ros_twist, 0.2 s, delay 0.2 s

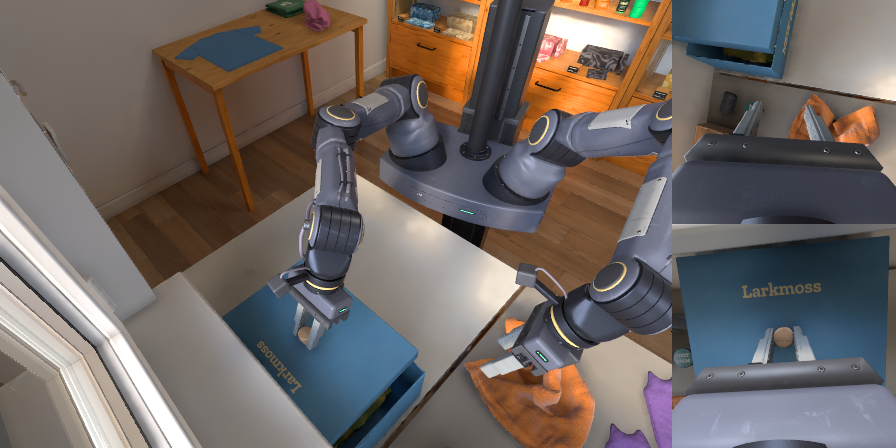R 736 -49 169, 39 -9 -92, -24 -97 0, 27. L 617 247 201, 16 -45 -88, -96 11 -24, 60. Base. Camera 977 216 814, -55 -41 -72, -54 84 -6

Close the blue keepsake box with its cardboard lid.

right_twist: {linear: {x: 0.010, y: 0.032, z: -0.032}, angular: {x: 0.00, y: 0.00, z: 0.00}}
right_gripper: {position: 0.000}
left_twist: {linear: {x: 0.000, y: 0.000, z: 0.000}, angular: {x: 0.00, y: 0.00, z: 0.00}}
left_gripper: {position: 0.060}
cmd_vel: {linear: {x: 0.000, y: 0.000}, angular: {z: 0.00}}
